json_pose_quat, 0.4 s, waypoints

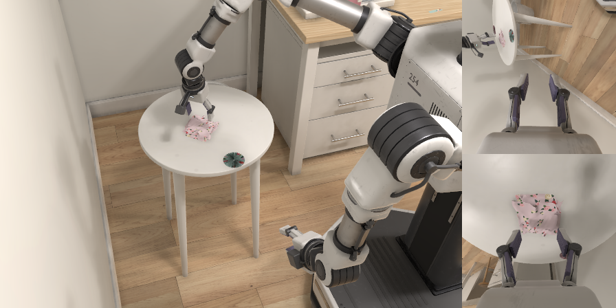R 554 -486 682, -13 -15 -98, 78 -63 -1, 67. L 484 91 736, 7 -78 -62, -14 61 -78, 40. Camera 813 688 1662, -21 -69 -70, -96 29 0
{"right": {"position": [0.554, -0.486, 0.682], "rotation": [0.039, 0.898, 0.428, -0.091], "gripper": 0.067}, "left": {"position": [0.484, 0.091, 0.736], "rotation": [0.001, -0.081, 0.898, -0.433], "gripper": 0.040}}

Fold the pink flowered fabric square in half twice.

{"right": {"position": [0.585, -0.484, 0.679], "rotation": [0.016, 0.810, 0.585, -0.027], "gripper": 0.051}, "left": {"gripper": 0.041}}
